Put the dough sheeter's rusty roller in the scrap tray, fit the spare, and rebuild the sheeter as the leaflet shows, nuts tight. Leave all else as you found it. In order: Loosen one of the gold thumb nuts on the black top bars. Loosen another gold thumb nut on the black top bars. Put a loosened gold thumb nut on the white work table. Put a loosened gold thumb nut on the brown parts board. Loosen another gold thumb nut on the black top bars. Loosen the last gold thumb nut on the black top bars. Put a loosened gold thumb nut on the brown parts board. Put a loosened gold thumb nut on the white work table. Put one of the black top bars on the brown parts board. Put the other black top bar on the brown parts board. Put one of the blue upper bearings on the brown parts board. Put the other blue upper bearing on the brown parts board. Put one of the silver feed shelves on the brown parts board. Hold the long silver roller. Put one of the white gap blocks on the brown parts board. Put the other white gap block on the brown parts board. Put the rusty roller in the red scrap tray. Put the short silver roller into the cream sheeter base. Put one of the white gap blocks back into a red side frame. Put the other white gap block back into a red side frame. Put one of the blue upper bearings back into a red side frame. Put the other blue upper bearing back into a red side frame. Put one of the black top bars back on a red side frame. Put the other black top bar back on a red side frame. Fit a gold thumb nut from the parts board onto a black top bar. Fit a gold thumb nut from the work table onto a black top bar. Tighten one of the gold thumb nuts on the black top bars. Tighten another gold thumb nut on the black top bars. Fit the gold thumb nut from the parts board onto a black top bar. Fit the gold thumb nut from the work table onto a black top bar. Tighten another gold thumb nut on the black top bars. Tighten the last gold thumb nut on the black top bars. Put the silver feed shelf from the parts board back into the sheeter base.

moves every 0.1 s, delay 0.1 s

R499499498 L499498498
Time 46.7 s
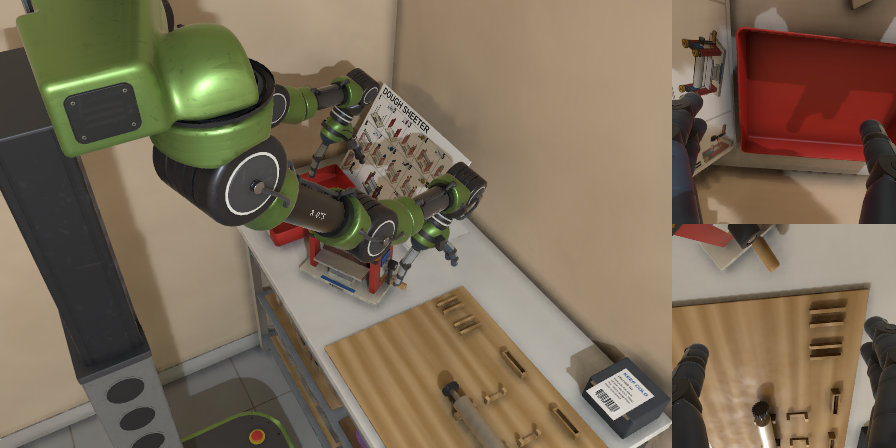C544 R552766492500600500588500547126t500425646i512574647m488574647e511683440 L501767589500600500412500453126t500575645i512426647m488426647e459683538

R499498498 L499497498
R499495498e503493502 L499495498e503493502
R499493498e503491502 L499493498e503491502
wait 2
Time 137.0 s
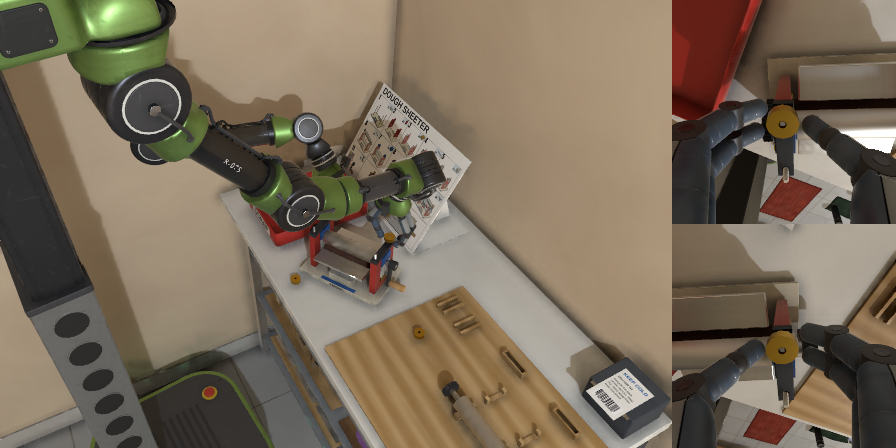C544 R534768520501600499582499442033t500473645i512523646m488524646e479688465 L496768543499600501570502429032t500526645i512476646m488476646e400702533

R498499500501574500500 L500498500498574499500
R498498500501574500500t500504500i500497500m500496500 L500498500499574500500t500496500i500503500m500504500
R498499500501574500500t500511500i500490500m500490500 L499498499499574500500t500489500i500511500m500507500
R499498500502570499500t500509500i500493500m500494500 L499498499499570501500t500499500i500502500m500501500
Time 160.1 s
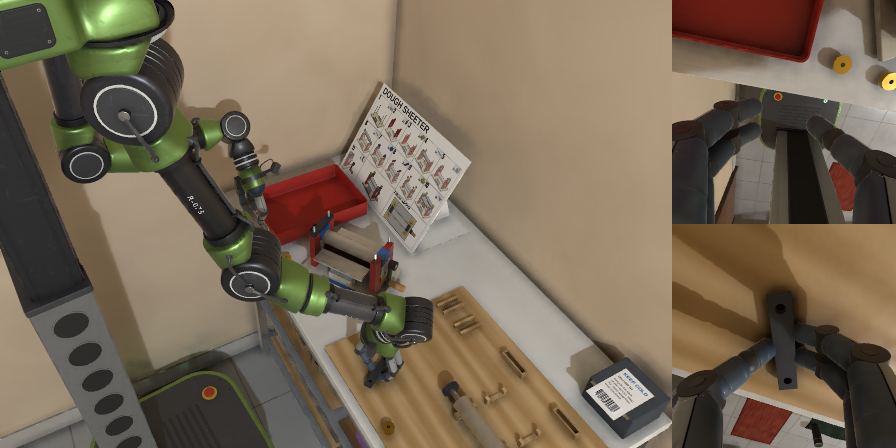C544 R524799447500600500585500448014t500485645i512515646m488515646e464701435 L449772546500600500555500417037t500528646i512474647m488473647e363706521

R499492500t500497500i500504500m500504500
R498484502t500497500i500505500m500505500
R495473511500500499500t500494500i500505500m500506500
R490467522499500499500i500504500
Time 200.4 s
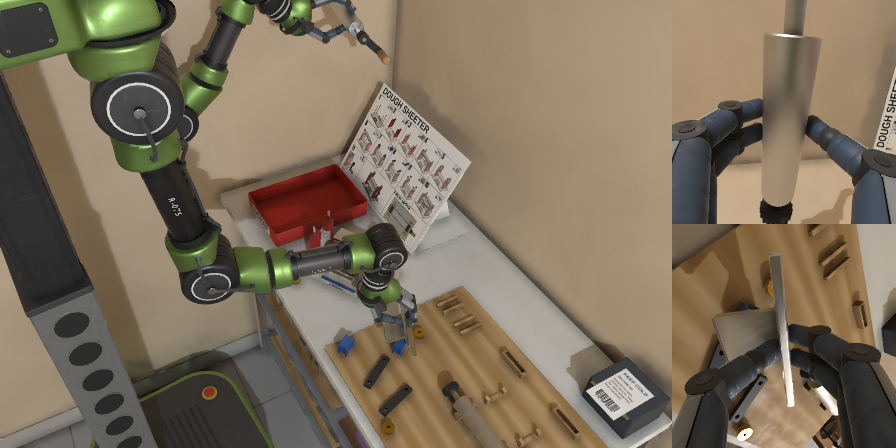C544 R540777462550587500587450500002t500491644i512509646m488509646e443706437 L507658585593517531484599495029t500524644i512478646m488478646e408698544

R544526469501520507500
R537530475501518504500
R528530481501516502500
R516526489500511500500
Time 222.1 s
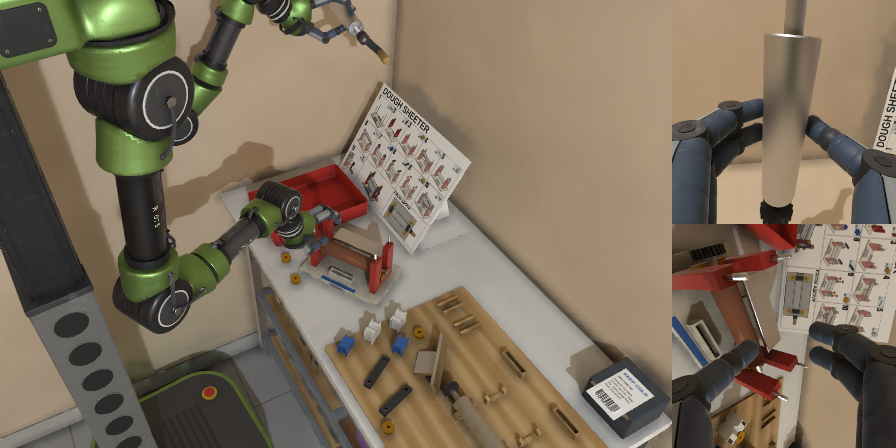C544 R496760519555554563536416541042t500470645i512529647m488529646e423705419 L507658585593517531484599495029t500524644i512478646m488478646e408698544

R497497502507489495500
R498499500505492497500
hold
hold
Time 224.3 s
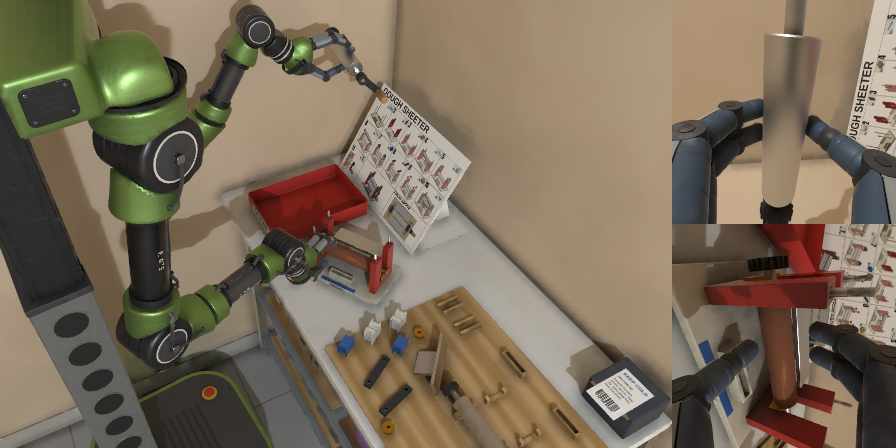C544 R495784521547544576523410537042t500470645i512529647m488529646e420728417 L507683585593517531484598495029t500524644i512478646m488478646e407722544

R499502499 L498501499
hold
hold
hold
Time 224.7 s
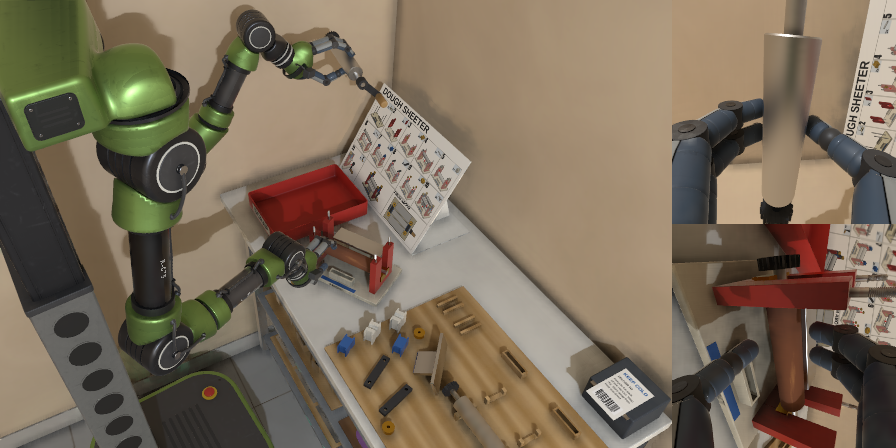C544 R495786521547544576523410537042t500470645i512529647m488529646e420732417 L507685585593517531484599495029t500524644i512478646m488478646e408725544

hold
R503503504
R506506509
R509508515
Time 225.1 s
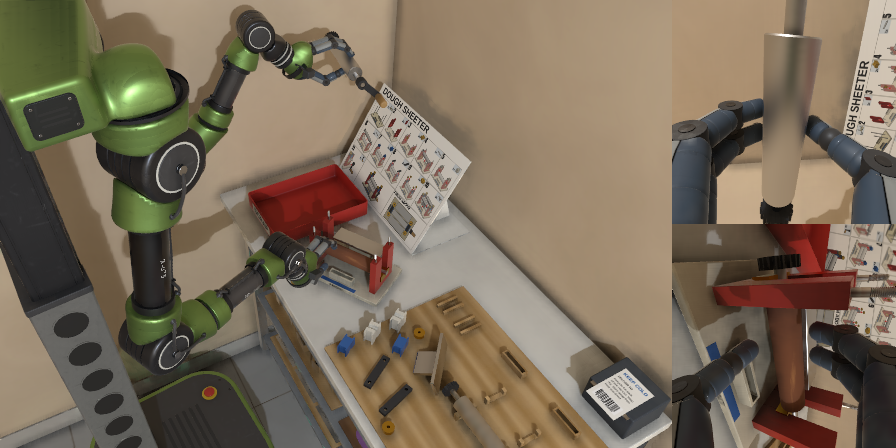C544 R495786521547544576523410537042t500470645i512529647m488529646e420732417 L507685585593517531484599495029t500524644i512478646m488478646e408725544

R510510517
R511510518
R510510516
R507506512
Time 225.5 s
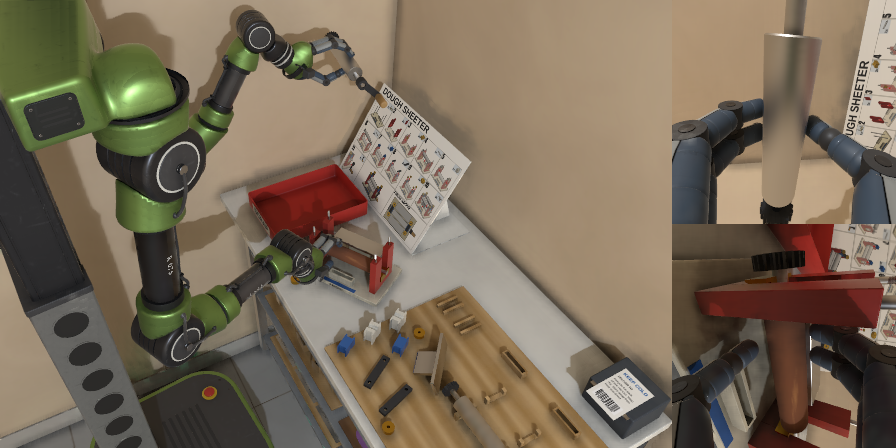C544 R499789527547544577523410537042t500470645i512529647m488529646e424733422 L507686585593517531484598495029t500524644i512478646m488478646e408725544

hold
hold
hold
Rt500504500i500496500m500496500
Ri500495500
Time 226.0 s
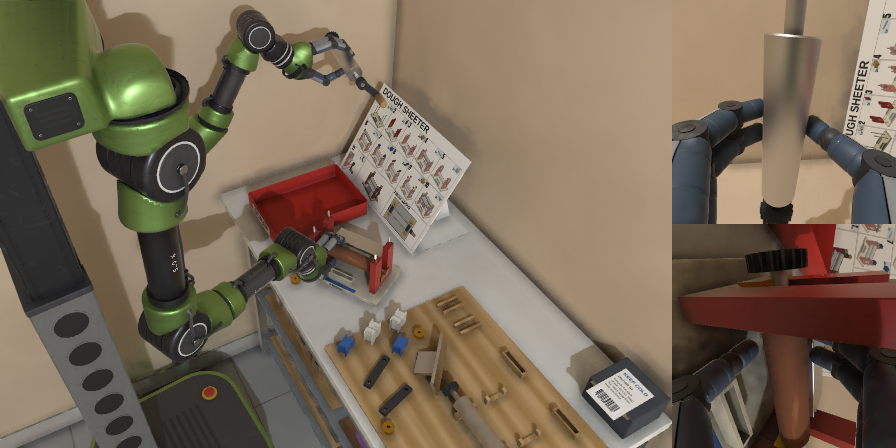C544 R500791529547544576523410537042t500470645i512529647m488529646e426733425 L506685585593517531484599495029t500524644i512478646m488478646e408725544

Rt500505500i500495500m500496500
Rt500505500i500499500m500501500
Rt500504500i500501500m500501500
Rt500501500i500499500m500499500
Rt500512496i500487497m500488498
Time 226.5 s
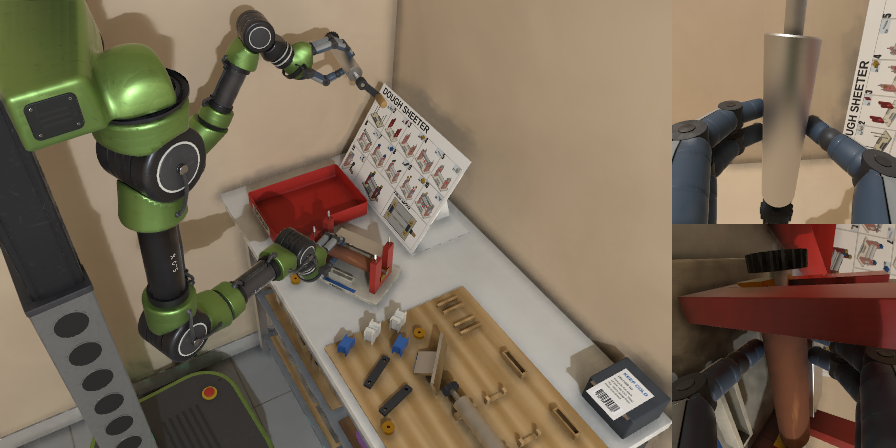C544 R500791529547544576523410537034t500476645i512527647m488527646e426733425 L507686585593517531484599495029t500524644i512478646m488478646e408725544

Rt500525489i500476492m500478493
Rt500534482i500470488m500471489
R499498499t500532483m500473489
R498493499i500471488m500472489
R498481499t500531484
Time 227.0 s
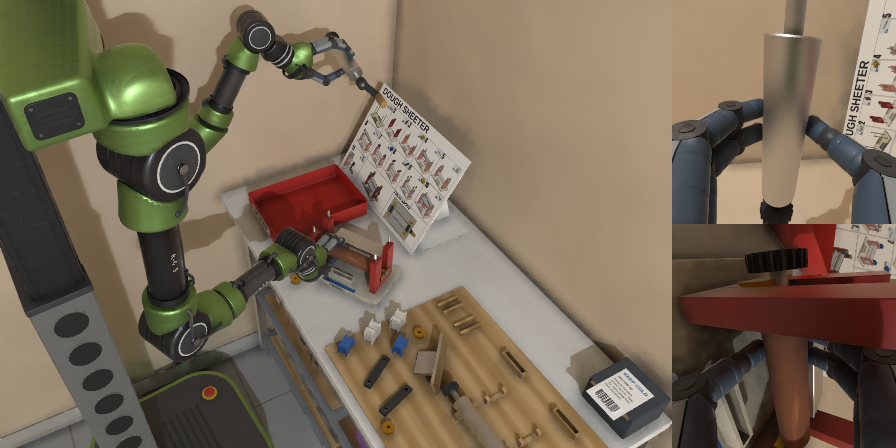C544 R500791529547544576523410537029t500478644i512524646m488525646e426733425 L507686585593517531484599495029t500524644i512478646m488478646e408725544

R499467499
R499452499500500499500
R499442499
R499437499
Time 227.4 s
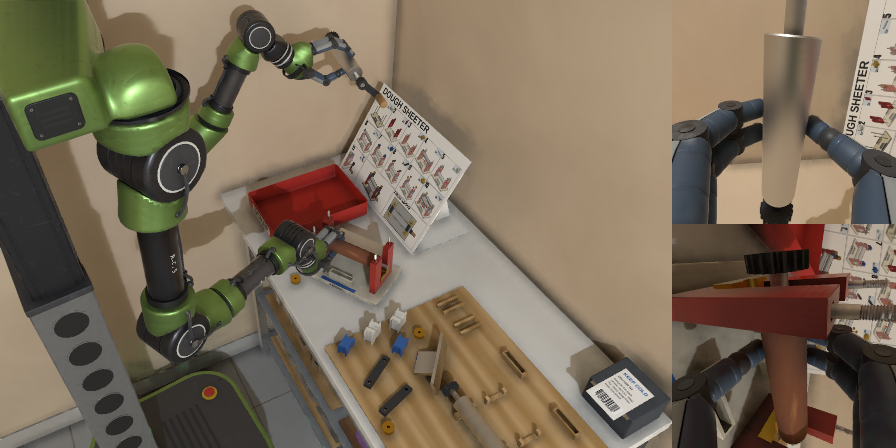C544 R500783529547544576524410537029t500478644i512524646m488524646e426733424 L507685585593517531484599495029t500524644i512478646m488478646e408725544

R499437501
R495444507498497501500
R489453515495493502500
R481467527493489503500
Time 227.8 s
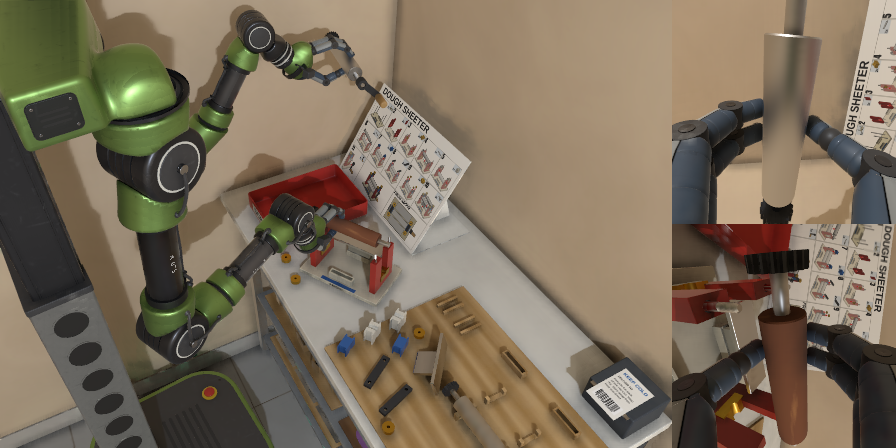C544 R500764529547545576524411538029t500478644i512524646m488524646e426733425 L507685585593517531484599495029t500524644i512478646m488478646e408725544

R474481538493487503500
R469495545494486503500
R466505548495486502500
R465514549495486501500
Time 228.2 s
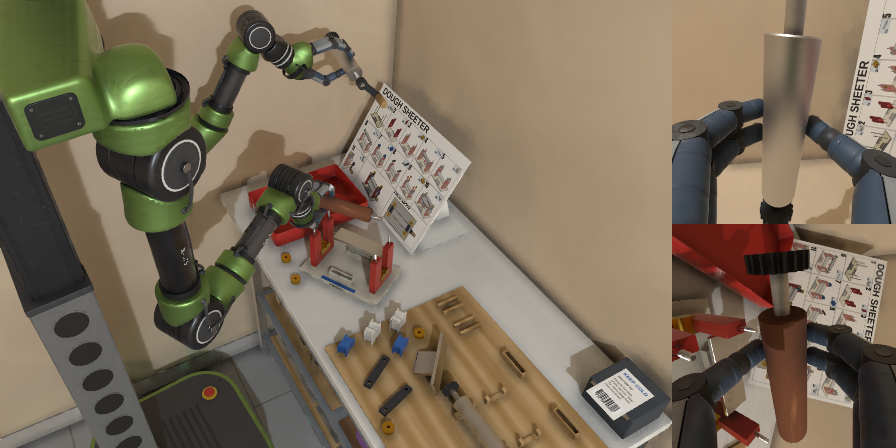C544 R493756540535552578522415547029t500478644i512524646m488524646e433734434 L507686585593517531484598495029t500524644i512478646m488478646e408725544

R465521548496486501500
R465526548497486500500
R466529547498486500500
R467531546499486500500
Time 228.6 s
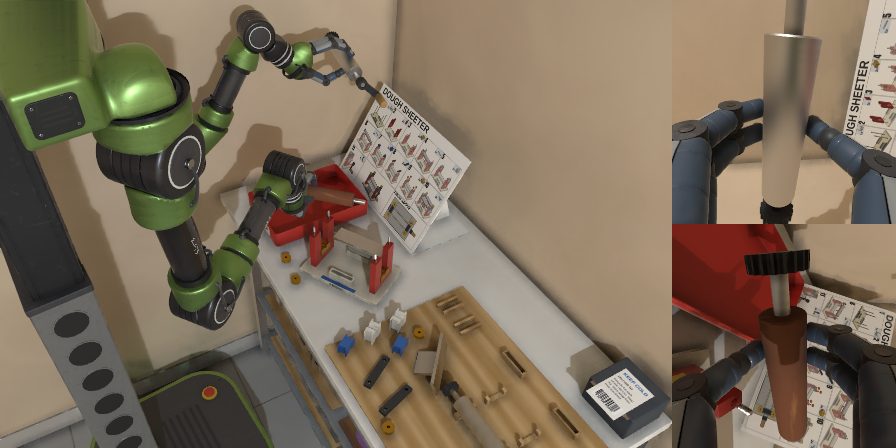C544 R481762556522556580515417554029t500478644i512524646m488524646e437734444 L507686585593517531484599495029t500524644i512478646m488478646e408725544

R469533544499486500500
R473536536500486500500
R480536528500487500500 L499498498
R487532516500490500500
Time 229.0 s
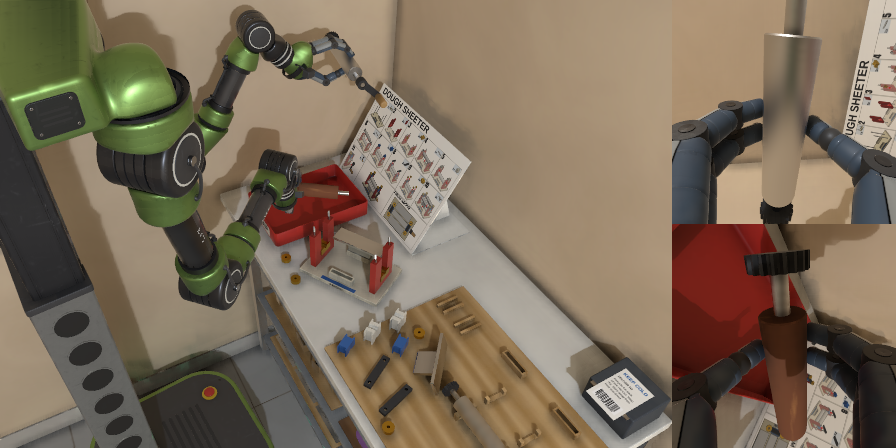C544 R471773571509558581507418557029t500478644i512524646m488524646e439732454 L506686585593517531484598494029t500524644i512478646m488478646e408725544

R494525507
R498515501501498499500
R499507498
hold
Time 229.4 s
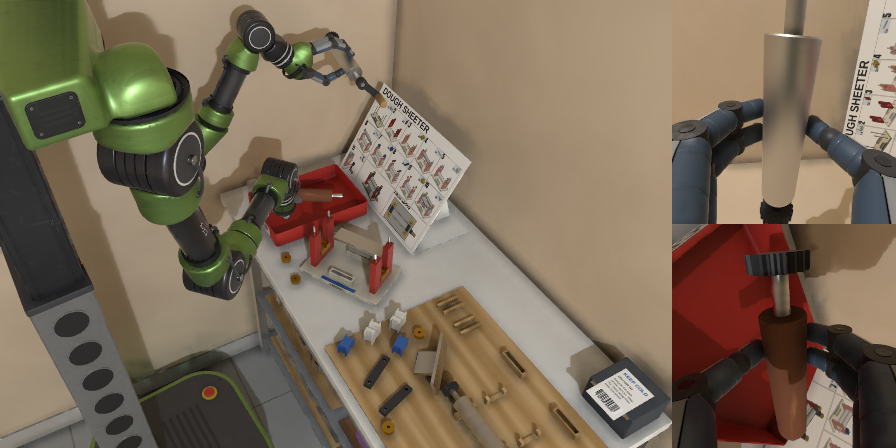C544 R468783576502557582502418557029t500478644i512524646m488524646e440731458 L507686585593517531484598494028t500524644i512478646m488478646e408725544

R499499498500500499500
hold
hold
R500505499496500499500
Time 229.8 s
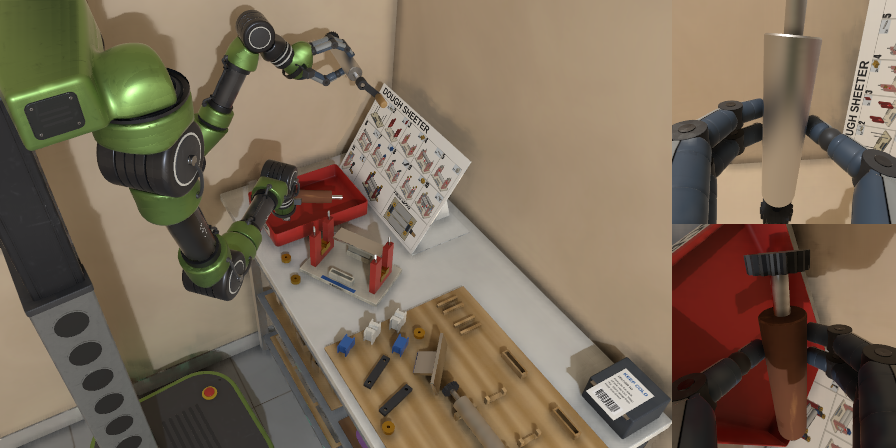C544 R468784575502557582502418557029t500478644i512524646m488524646e440731457 L507686585593517531484599494028t500524644i512478646m488478646e408725544

R499512500492500499500
R499519501487500500500
R498523502483500500500
R499522501480500500500
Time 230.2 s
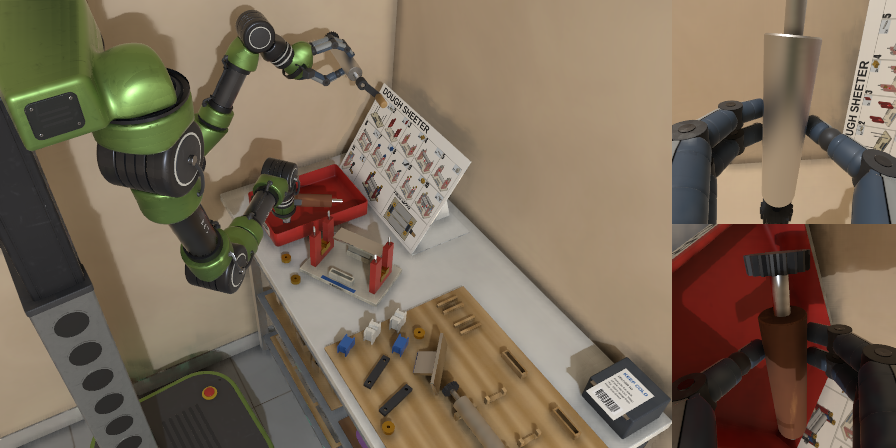C544 R468788576502565576502424565029t500478644i512524646m488524646e441730461 L507686585593517531484599495028t500524644i512478646m488478646e408725544

R499518501478500500500
R500513501477500500500
R499509501477500500500
R499507501478500500500
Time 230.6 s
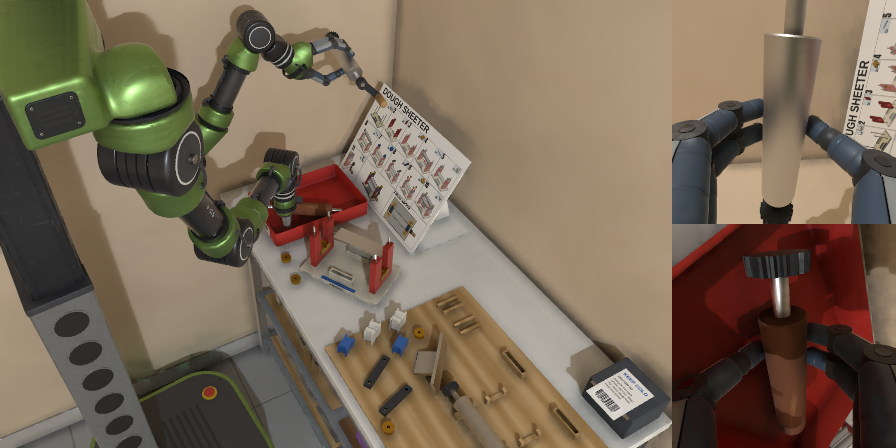C544 R468795576502581559502441581029t500478644i512524646m488524646e444725474 L507686585593517531484599494028t500524644i512478646m488478646e408725544

R499505500479500500500
R500504500482500500500
R500502499486500501500
hold
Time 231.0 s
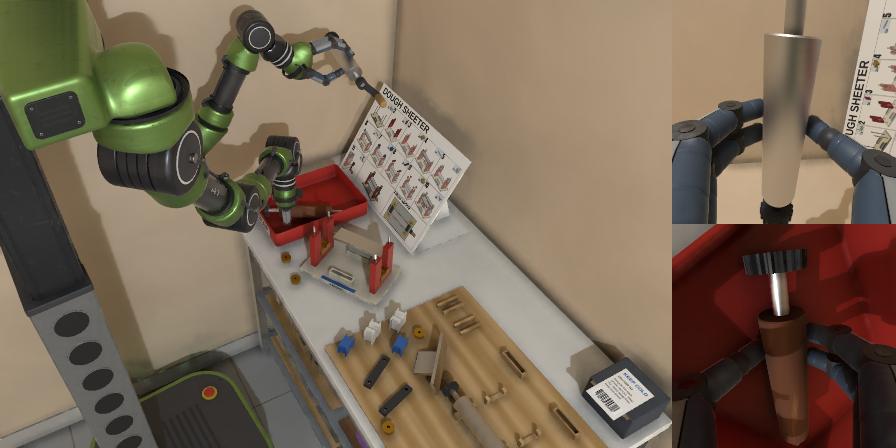C544 R468798577502592539502461592029t500478644i512524646m488524646e447715489 L506686585593517531484599494028t500524644i512478646m488478646e408725544

hold
hold
hold
hold
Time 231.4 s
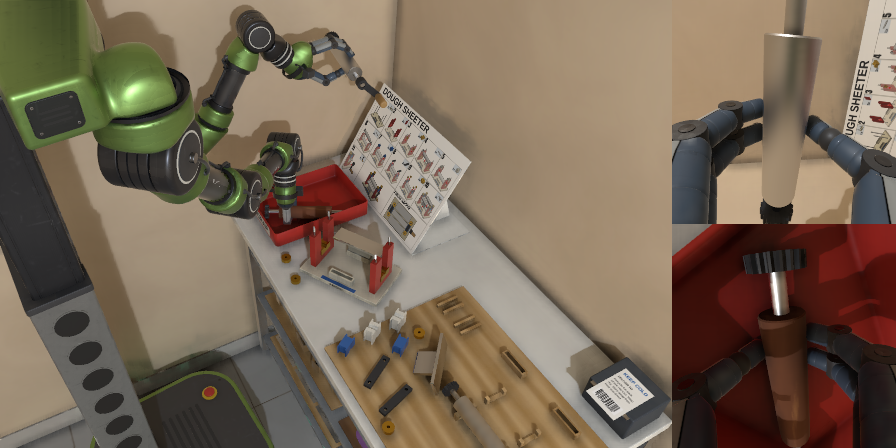C544 R468798576501594534502466594029t500478644i512524646m488524646e448711494 L506686585593517531484599494028t500524644i512478646m488478646e408725544

hold
Rt500517494i500485496m500485496
Rt500501500i500499500m500499500
R499497498t500499500i500501500m500501500
Rt500498500i500502500m500502500
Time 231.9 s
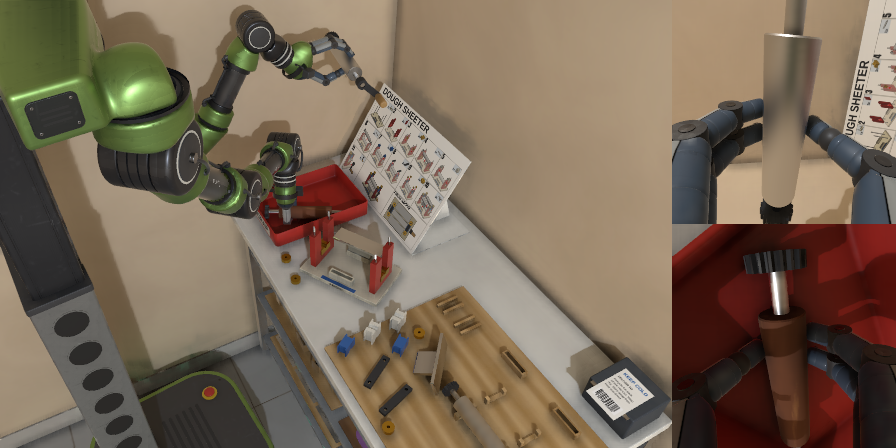C544 R468798576501594534502466594031t500477644i512525647m488525646e448711494 L506686585593517531484599494028t500524644i512478646m488478646e408725544

Rt500497500i500503500m500503500
R500497499i500503500m500503500
R500489497t500497500
R500478496t500497500
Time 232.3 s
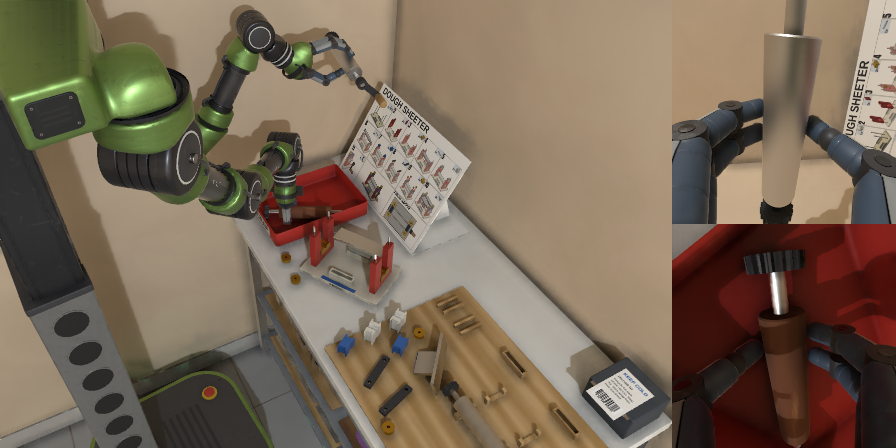C544 R468798576501594534502466594037t500473645i512528647m488528647e448711494 L506685585593517531484599495028t500524644i512478646m488478646e408725544

R499466493i500501500m500501500
R500457492501500500500
R504451490508500500500t500498501
R510450487515501499500i500501500m500501500
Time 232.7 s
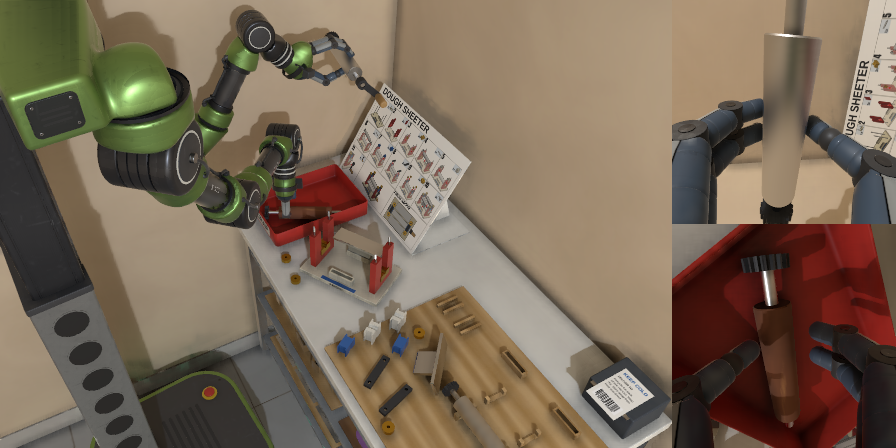C544 R468789575501594535502465594042t500471645i512529647m488529647e447715489 L506686585593517531484599494028t500524644i512478646m488478646e408725544

R521450482520502499500
R532451477521503499500
R543455473520504499500
R550460469517505499500
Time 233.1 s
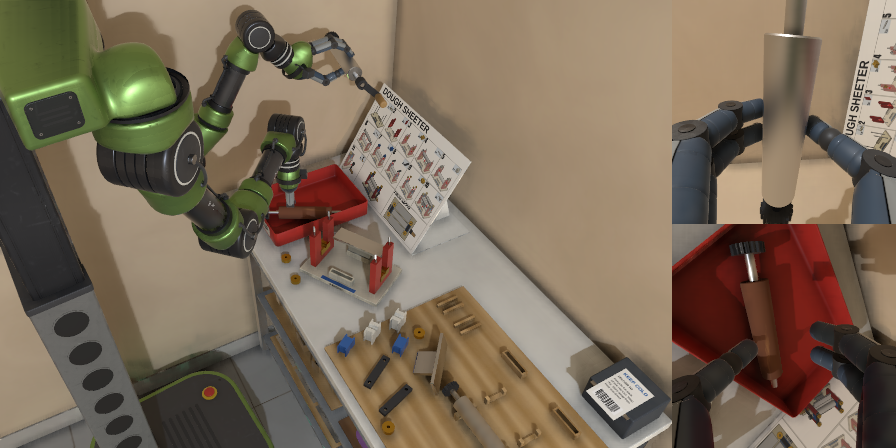C544 R473773571502586551504449586044t500469646i512530647m488530647e446723476 L506685585593517531484599494028t500524644i512478646m488478646e408725544

R553466465514507499500
R555471462512508498500t500499500i500501500
R554477458509508498500
R554482455508509498500
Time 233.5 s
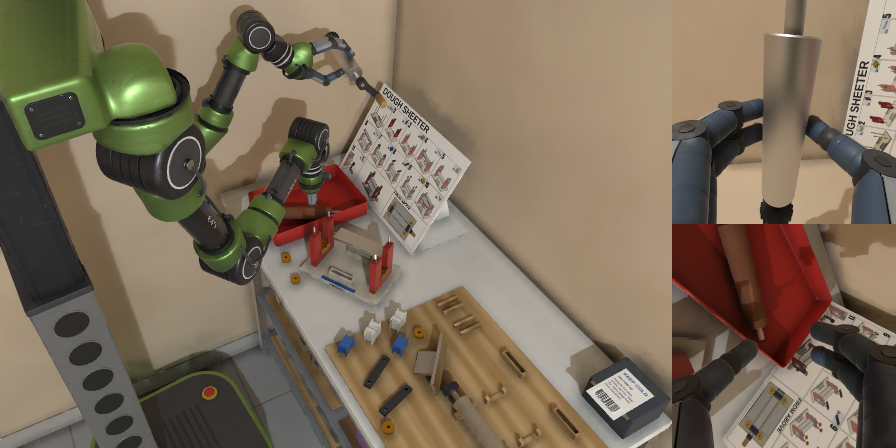C544 R490761561507576564508435576044t500469646i512530647m488530647e449728464 L507686585593517531484599495028t500524644i512478646m488478646e408725544

R552487451506510499500
R551490448504510499500
R549495445502510499500
R547498444501511499500m500501500
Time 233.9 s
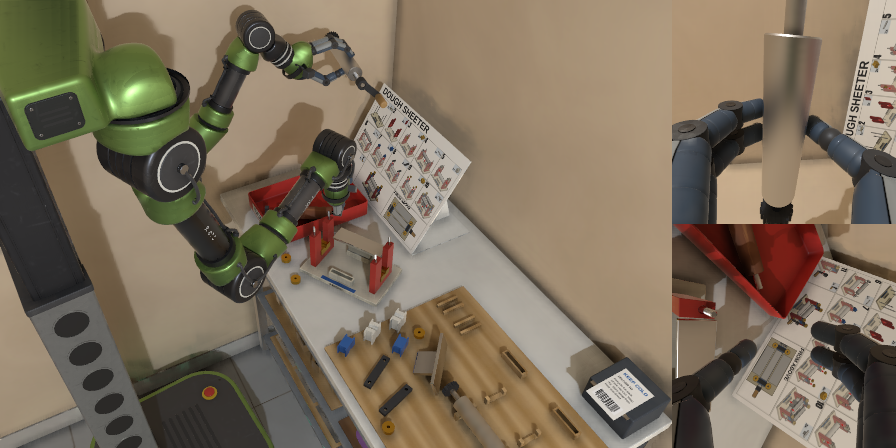C544 R508756547514571569515430569045t500468646i512531647m488530647e450730456 L507685585593517531484599495028t500524644i512478646m488478646e408725544

R544501442500511499500
R542503440500512500500
R540506439499512500500
R538509437498512500500
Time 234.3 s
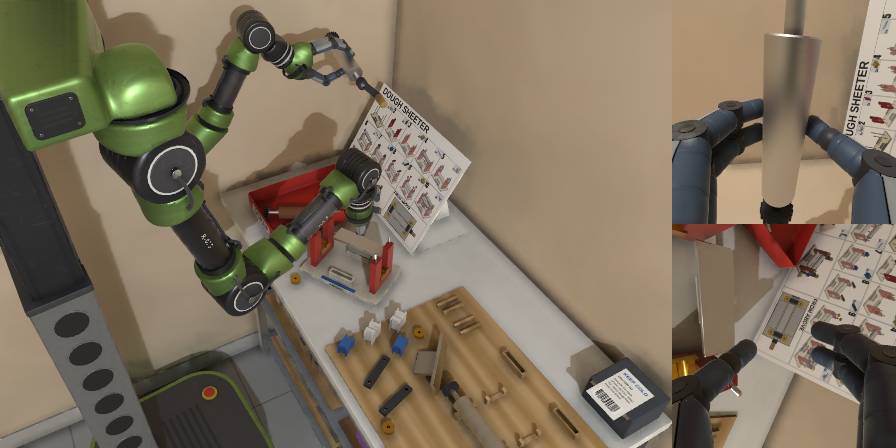C544 R523756529523570568523429566046t500468646i512531647m488531647e451731449 L507686585593517531484599495028t500524644i512478646m488478646e408725544

R535510437497511500500
R533511436497511501500i500501500
R531513435496511501500
R529514434496512502500
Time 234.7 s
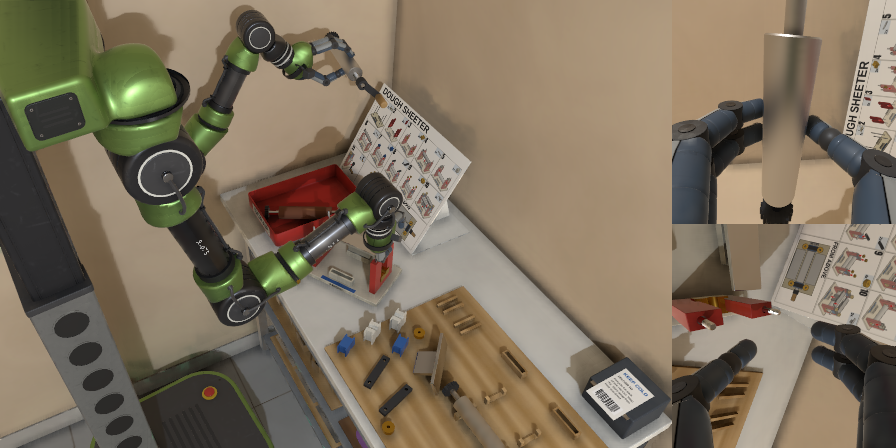C544 R535760508530572563531430565046t500468646i512531647m488531647e451732444 L507685585593517531484599495028t500524644i512478646m488478646e408725544

R528515434495512502500
R526515434495512503500
R525516433495512503500
R524516433495512503500
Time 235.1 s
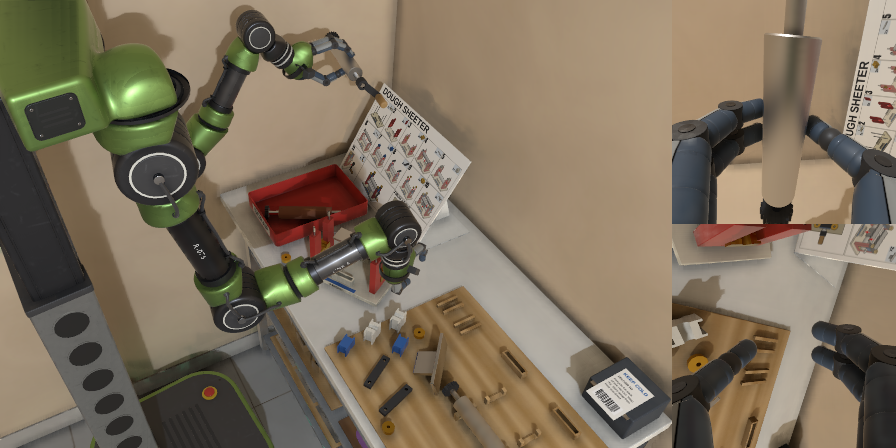C544 R545765487536575555541434563046t500468646i512531647m488531647e453732441 L507685585593517531484599495028t500524644i512478646m488478646e408725544

R522516432494512504500
R521516432494511504500t500499500m500501500
R521516432494511505500
R520516432494511505500
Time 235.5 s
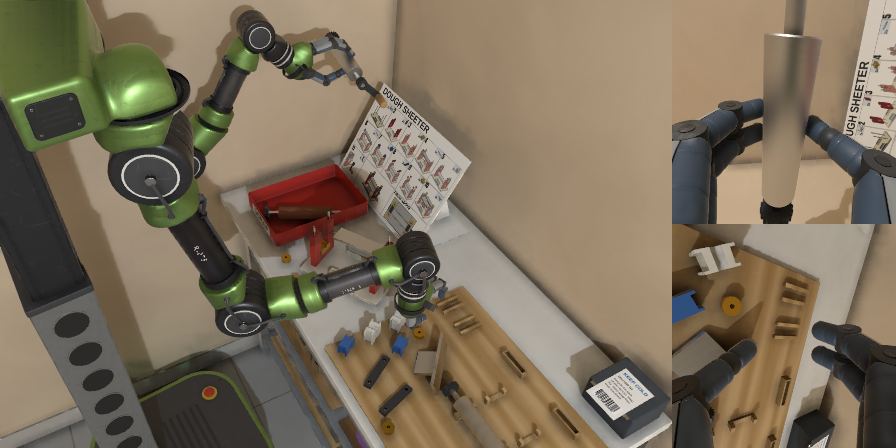C544 R553770465539580546552440561046t500468646i512531647m488531647e457731438 L507685585593517531484599495028t500524644i512478646m488478646e408725544

R520516432493512506500
R519515431493512506500
R520514431493512507500
R519513431493512508500i500501500 Lt500470487i500525490m500526489
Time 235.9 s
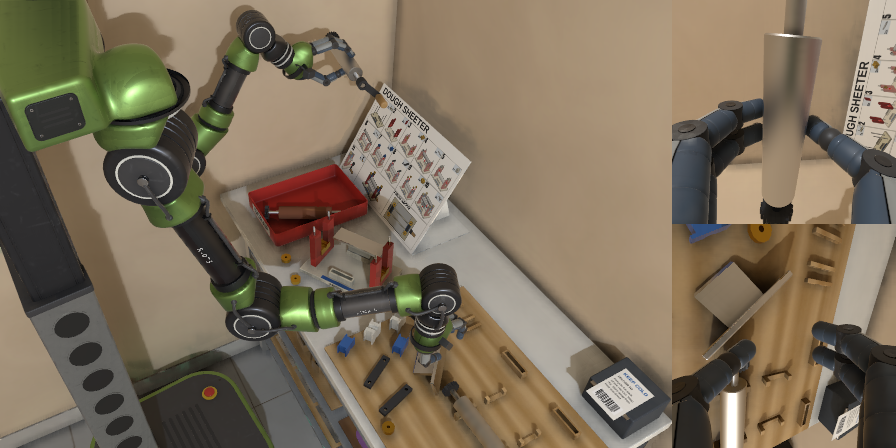C544 R560776443539585536563447557047t500467646i512531647m488532647e464729434 L507685585593517531484599495028t500524644i512478646m488478646e408725544

R520512431492513509500
R520510433491513511500
R520509441491512512500
R518509452491511513500
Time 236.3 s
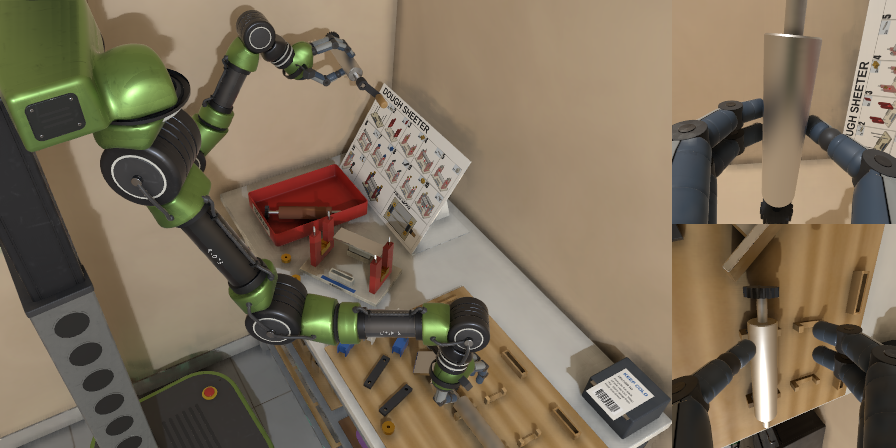C544 R567781421534591524575458551048t500467646i512532647m488532647e476724428 L507685585593517531484599495028t500524644i512478646m488478646e408725544

R513511470493508510500
R508512485
R503510496
hold
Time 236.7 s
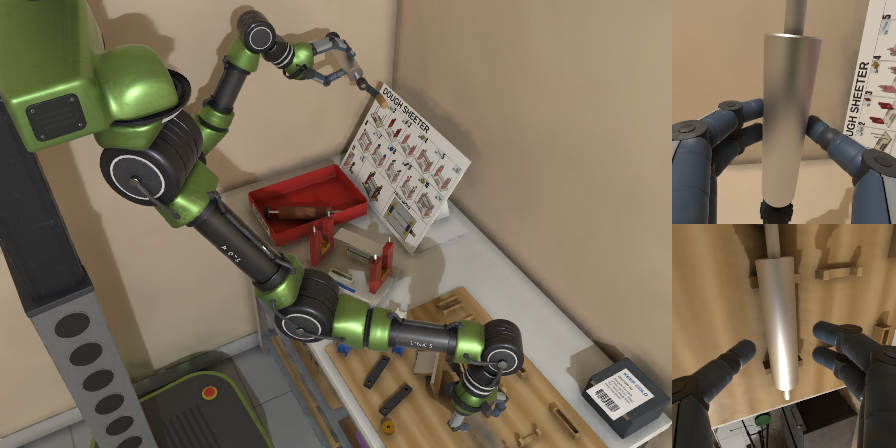C544 R573785408525596514584471546048t500467646i512532647m488532647e489715424 L507685584593517531484598495028t500524644i512478646m488478646e408725544

hold
hold
hold
R499504501
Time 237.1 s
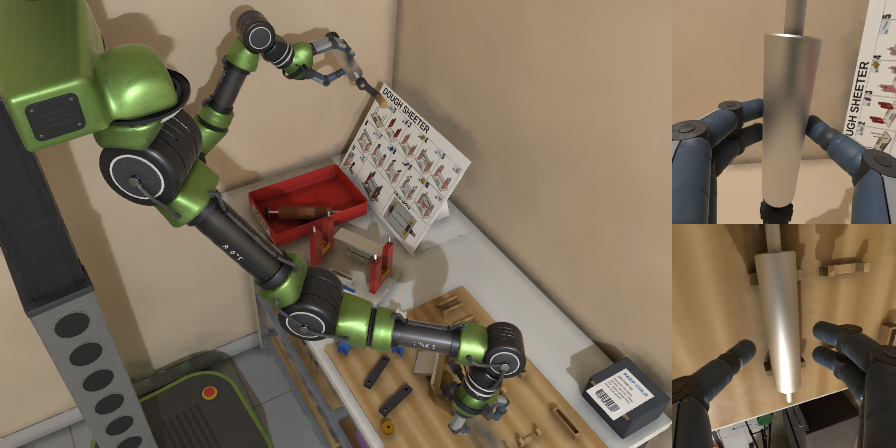C544 R573786408524596513584472546048t500467646i512532647m488532647e490714424 L507685585593517531484599495028t500524644i512478646m488478646e408725544

R500510501
R501516502
R503520503
R504521503
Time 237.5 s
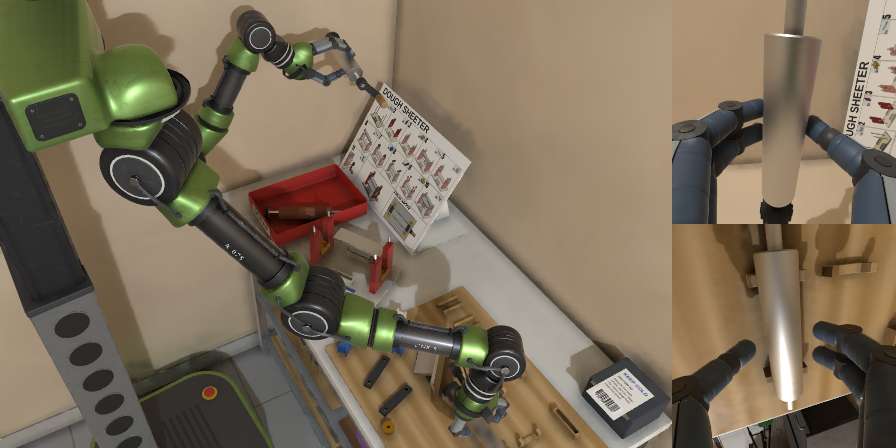C544 R574790409524596513584472546048t500467646i512532647m488532647e491714424 L507685585593517531484599495028t500524644i512478646m488478646e408725544

R504518503
R502512502
hold
hold
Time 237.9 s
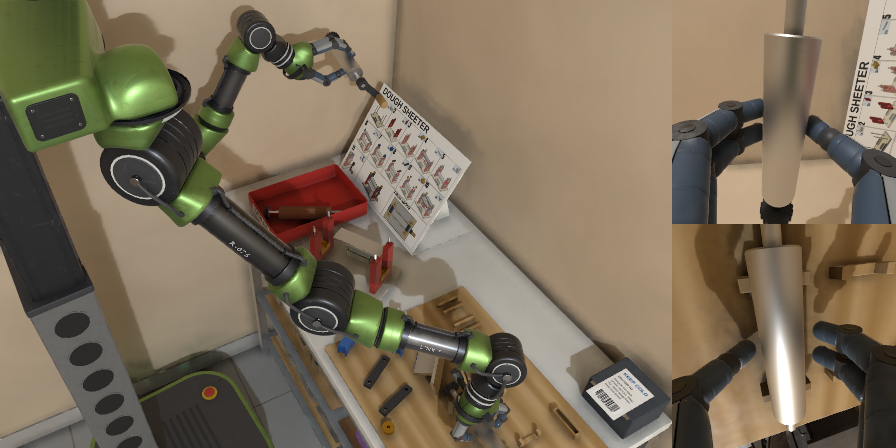C544 R575796409524596513584472546048t500467646i512532647m488532647e495710424 L507685585593517531484598495028t500524644i512478646m488478646e408725544

hold
R498499500
Rt500509500i500491500m500492500
Rt500504499i500497499m500497499
Rt500516495i500488497m500488497
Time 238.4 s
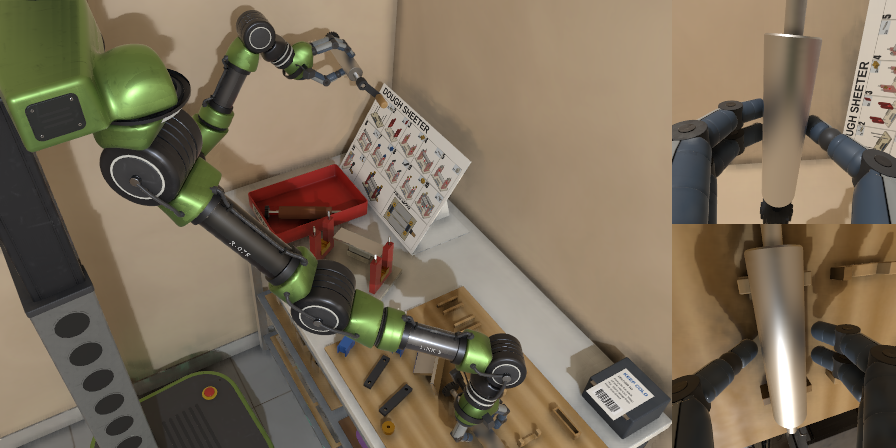C544 R575796409524596513584472546040t500471646i512529647m488528647e495710424 L507685585593517531484599495028t500524644i512478646m488478646e408725544

Rt500505500i500495500m500495500
Rt500498501m500497501
Rt500509498i500492499m500493499
Rt500524490i500482494m500482494
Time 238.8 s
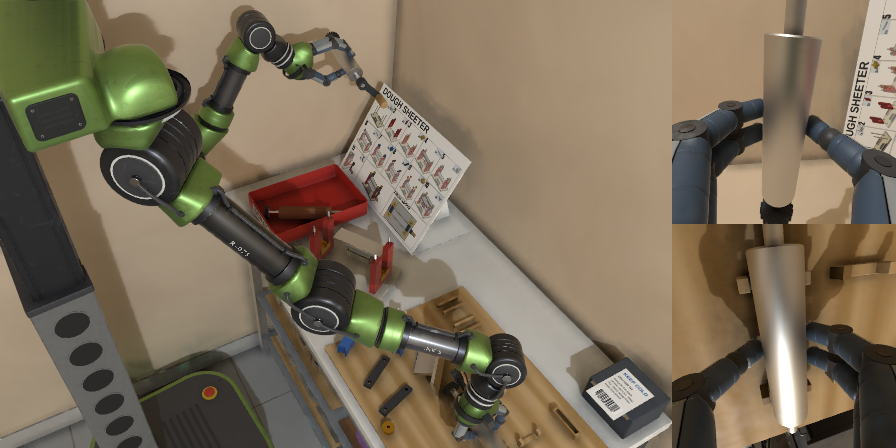C544 R575796409524596513584472546034t500474645i512525647m488525647e495710424 L507685585593517531484599495028t500524644i512478646m488478646e408725544

Rt500534482i500474489m500475489
R498493500t500532483m500474489
R498482500t500532484i500472488m500472489
R496469504501499497500i500471488
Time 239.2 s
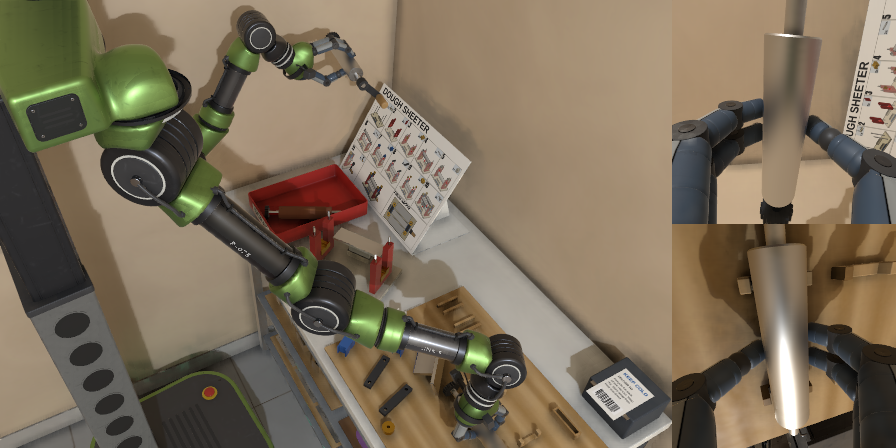C544 R575796409524596513584472546029t500478643i512524646m488524646e495710424 L507686584593517531484598495028t500524644i512478646m488478646e408725544

R492460511504498492500
R484458523507496488500
R475463537508494487500
R468470548508493487500
